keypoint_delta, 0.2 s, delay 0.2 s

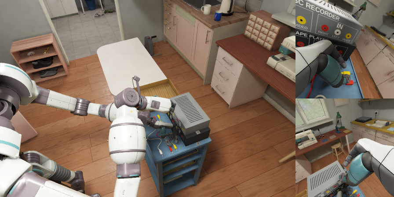R 46 711 653, 28 74 60, 91 0 -42, 12, tips 21 35 153, 23 81 155, 9 54 93. L 84 1079 661, 32 57 -76, -91 -4 -41, 12, tips 21 -35 153, 23 -80 154, 8 -54 93. Base. Camera 1113, -5 71 70, 100 7 0

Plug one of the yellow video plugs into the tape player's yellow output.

R500500500497500501505500498t500500500i499500500m499500499 L513515494499502499507502504t500500500i499500500m500500500 B500500500
